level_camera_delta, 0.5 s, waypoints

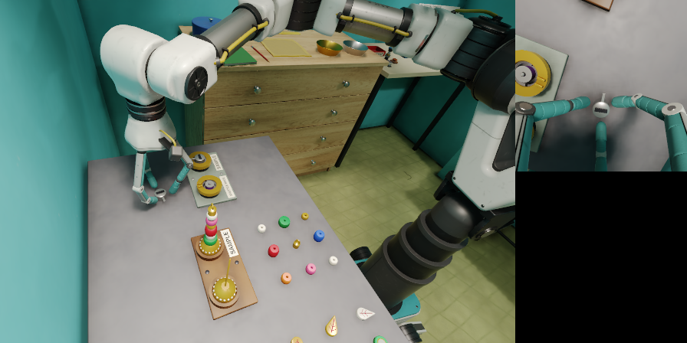R -143 470 384, 0 100 0, -97 0 -25, 35, tips 0 -24 199, 20 12 199, -21 12 199. Base. Camera 493, 11 70 71, 99 -15 0

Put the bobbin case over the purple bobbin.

R500506500500500500494t500505500i496498500m504498500 B500500500
